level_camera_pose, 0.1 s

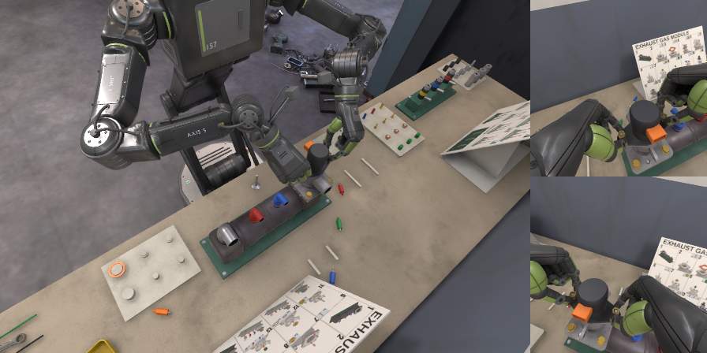R 128 606 397, 34 90 26, 59 1 -81, 1, tips 15 36 124, 16 59 125, 6 44 70, -10 40 62, -21 40 56. L 210 608 457, -36 90 -25, -58 -1 81, 2, tips 15 -35 124, 16 -60 125, 6 -44 71, -10 -40 64, -21 -39 57. Base. Camera 821, 5 85 53, 100 -6 0
R532652349534590526559501419001t500500500i500500500m500500500r500500500l500500500 L552652364464590475442499581002t500500500i500500500m500500500r500500500l500500500 B500500500

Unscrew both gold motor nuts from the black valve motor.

R532652349523590537583501445000t501506498i501494498m500500497r500500497l500501498 L552652364476590464417500556000t501495498i501506498m500500497r500500498l501499498
